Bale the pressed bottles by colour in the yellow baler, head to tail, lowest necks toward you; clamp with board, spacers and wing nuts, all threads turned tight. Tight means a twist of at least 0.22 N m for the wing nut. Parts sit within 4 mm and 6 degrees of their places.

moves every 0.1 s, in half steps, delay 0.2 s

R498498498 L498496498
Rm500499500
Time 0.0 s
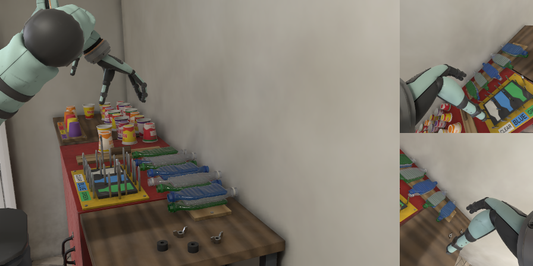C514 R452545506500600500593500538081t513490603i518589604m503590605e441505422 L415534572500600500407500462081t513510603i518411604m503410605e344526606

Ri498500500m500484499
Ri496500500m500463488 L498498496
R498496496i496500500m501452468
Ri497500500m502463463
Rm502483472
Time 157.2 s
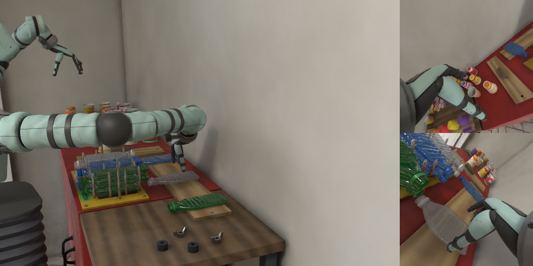C514 R480614579500600500461500592059t512491604i512588604m506536562e445564504 L371543658500600500416500446081t513510603i518411604m503410605e293532679

R496524500
R498510498
hold
hold
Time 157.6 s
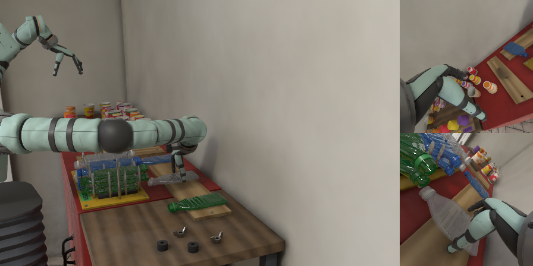C514 R480622579500600500460500592059t512490603i512588604m506536562e445568505 L371543658500600500416500446081t513510603i518411604m503410605e293532679

hold
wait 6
Rt500508501i500491501
Rt500509501i500490501
Ri500491501
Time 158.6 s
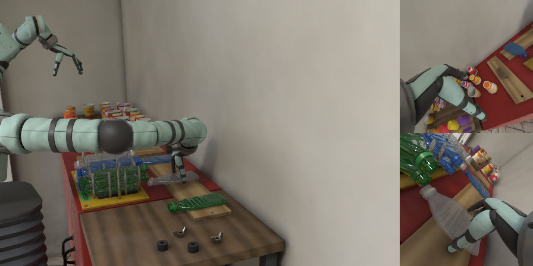C514 R480622579500600500460500592057t512492604i512586604m506536562e445568505 L371543658500600500416500446081t513510603i518411604m503410605e293532679

Rt500505500i500493500
Rt501504501i501494501
Rt501508501i501491501m500500498
R498494500t501510502i501491502m500500497
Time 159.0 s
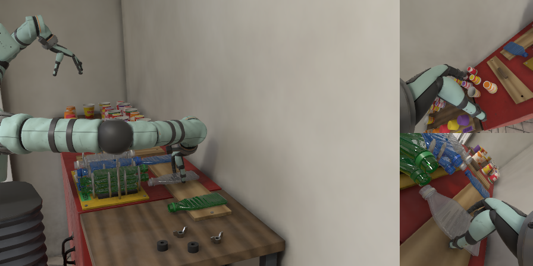C514 R480622579500600500460500592048t512497604i512579605m506536562e445568505 L371543658500600500416500446081t513510603i518411604m503410605e293532679

R498484500t500511501i500490501
R496468498m500500497
R496442498m500500497
R496420500
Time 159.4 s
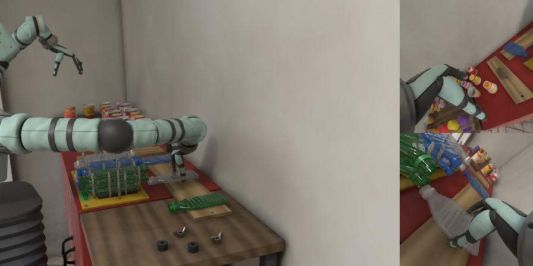C514 R480617579500600500460500592046t513499605i513577605m506536559e445566504 L371543658500600500416500446081t513510603i518411604m503410605e293532679

R492404502
R480396503m500500497
R453400511
R427416520
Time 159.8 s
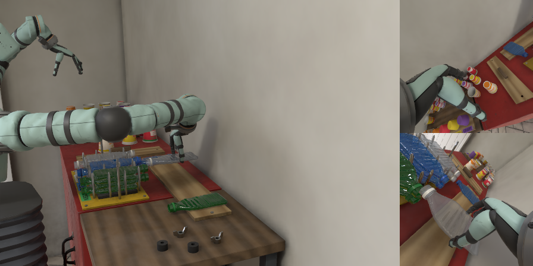C514 R478599580500600500460500592045t513499605i512577605m506536557e444556503 L371543658500600500416500446081t513510603i518411604m503410605e293532679

R402448527500502500500m500501498
R388474530
R382490532
R382498534
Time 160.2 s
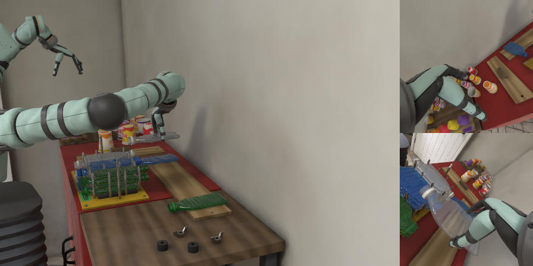C514 R456587586501600500462501592046t513499605i512577605m506537553e442550498 L371543658500600500416500446081t513510603i518411604m503410605e293532679

R380500536502502502500e499486510
R382500534e501486522
R382502532500502502500
R392514530
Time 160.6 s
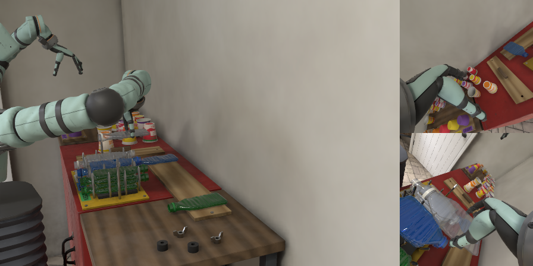C514 R430587594501600500463500593046t513499605i512577605m506538553e442547500 L371543658500600500416500446081t513510603i518411604m503410605e293532679

R425538522
R457552510
R482544501
R494526498
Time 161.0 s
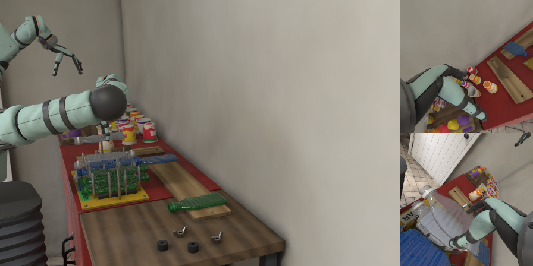C514 R416595598501600500463501593046t513499605i512577605m506538553e443548506 L371543659500600500416500446081t513510603i518411604m503410605e293532679

R498510498
hold
hold
hold
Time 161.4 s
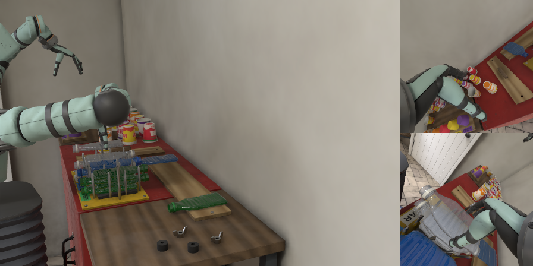C514 R416598598500600500463500593046t513499605i512577605m506538553e443550507 L371543658500600500416500446081t513510603i518411604m503410605e293532679

hold
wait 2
R498504498
R500512498500502500500
R500520498
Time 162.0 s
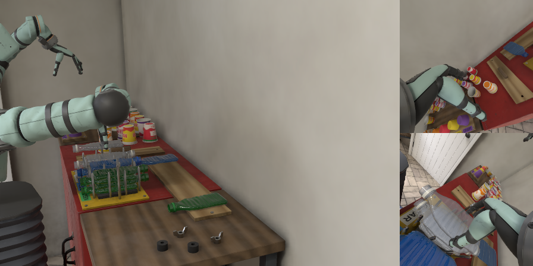C514 R416599598500600500463500593046t513499605i512577605m506538553e443550507 L371543658500600500416500446081t513510603i518411604m503410605e293532679

R498526498500502500500
R498522498
R498514498
R498506498
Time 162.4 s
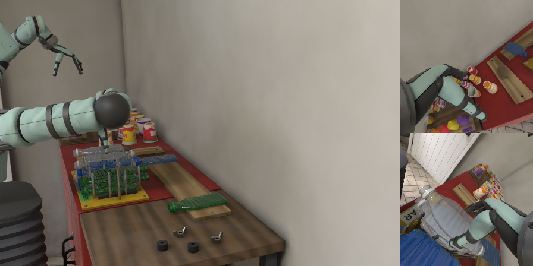C514 R416604598500600500465500593046t513499605i512577605m506538553e444553507 L371543658500600500416500446081t513510603i518411604m503410605e293532679

hold
hold
R500500498t499507501i500493501
Rt500502500i500498500
Rt500499500i500501500
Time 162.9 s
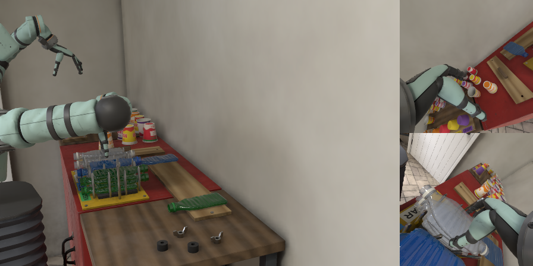C514 R416606598500600500465500594046t513499605i512577605m506538553e444554507 L371543658500600500416500446081t513510603i518411604m503410605e293532679

Rt500499500i500501500
Rt500498500i500501500
Rt500498500i500502500
Rt500495500i500506500m500500501
Rt500494499i500508499m500499505
Rt500496499m500499506
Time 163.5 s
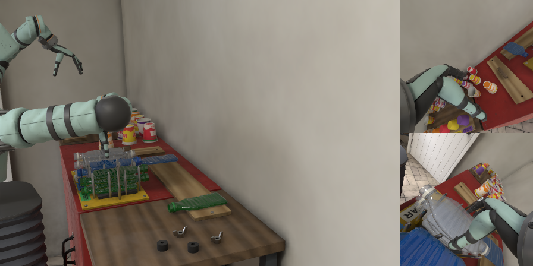C514 R416606598500600500465500594053t512495604i512582605m506538553e444554507 L371543658500600500416500446081t513510603i518411604m503410605e293532679

Rm500499506
Rm500500505
R498496498
R498486498
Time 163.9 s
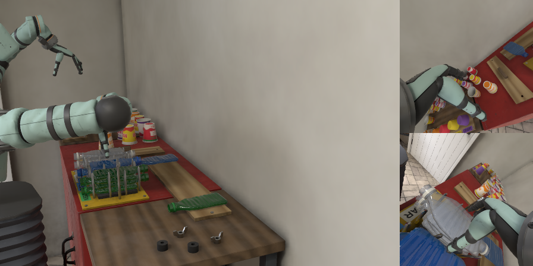C514 R416606598500600500465500593059t512491603i512588604m506536561e444554507 L371543658500600500416500446081t513510603i518411604m503410605e293532679

R498470498
R502444500
R512426507
R542434530
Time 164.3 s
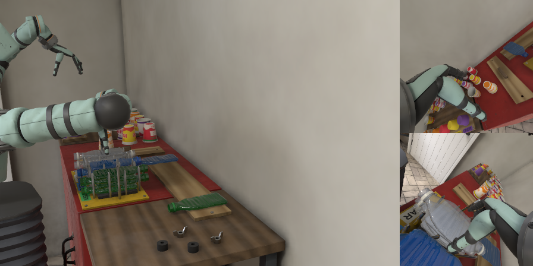C514 R416599598500600500465500594059t512491603i512588604m506536562e443551507 L371543658500600500416500446081t513510603i518411604m503410605e293532679

R575454552
R595478565
R602496570502498500500
R602504570
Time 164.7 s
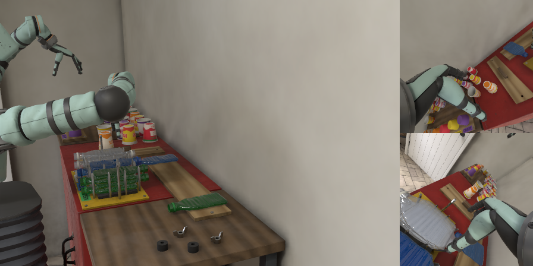C514 R431589609499600499464500593059t512491603i512588604m506536562e443549515 L371543658500600500416500446081t513510603i518411604m503410605e293532679

R600512570
R593534563
R577558552
R550574535
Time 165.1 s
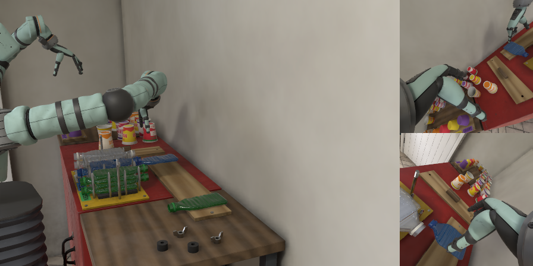C514 R455595626498600500463500593059t512491603i512588604m506537562e441554535 L371543658500600500416500446081t513510603i518411604m503410605e293532679

R525578515
R510560503
R502538496
R498516496
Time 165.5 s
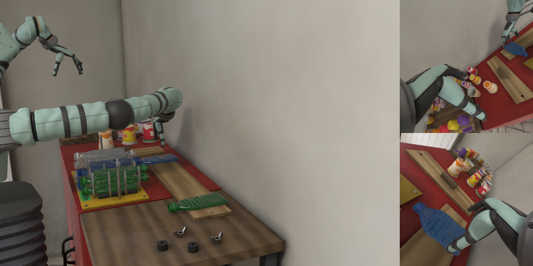C514 R461610629499600500463500593059t512491603i512588604m506537562e439563543 L371543659500600500416500446081t513510603i518411604m503410605e293532679

R498502498500500498500
R498498498
hold
hold
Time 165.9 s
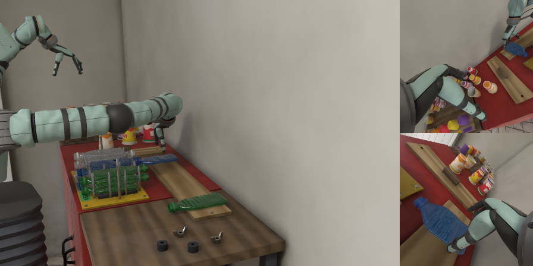C514 R461611630500600500463500593059t512491603i512588604m506537562e439564543 L371543659500600500416500446081t513510603i518411604m503410605e293532679

hold
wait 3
R498496494
hold
hold
